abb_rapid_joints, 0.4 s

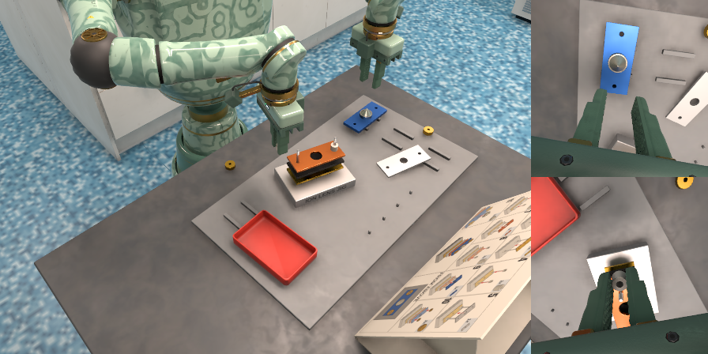R joints 97 20 -94 88 124 -105 20, 492 -64 1033, 0 1 -100, -99 16 0, 15. L joints 96 54 -93 116 121 -105 11, 424 238 1025, 2 0 -100, 99 10 2, 28. Torso joints 370. Base. Camera 1038 -434 1668, -57 35 -74, 54 84 -2
T_ROB_R: MoveAbsJ [96.9,20.2,-93.5,88.5,124.2,-104.6,20.2], vmax, fine, tool0;
T_ROB_R: g_MoveTo 15.2;
T_ROB_L: MoveAbsJ [95.7,54.2,-93.4,116.3,120.9,-105.0,11.1], vmax, fine, tool0;
T_ROB_L: g_MoveTo 27.7;
Set_torso [369.9];
Set_base [0.0,0.0,0.0];

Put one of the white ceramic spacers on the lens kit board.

T_ROB_R: MoveAbsJ [89.7,33.6,-94.8,100.0,114.7,-99.6,16.6], vmax, fine, tool0;
T_ROB_R: g_MoveTo 11.7;
T_ROB_L: MoveAbsJ [104.6,40.9,-92.3,105.9,133.6,-112.1,11.7], vmax, fine, tool0;
Set_base [0.1,-0.2,0.0];
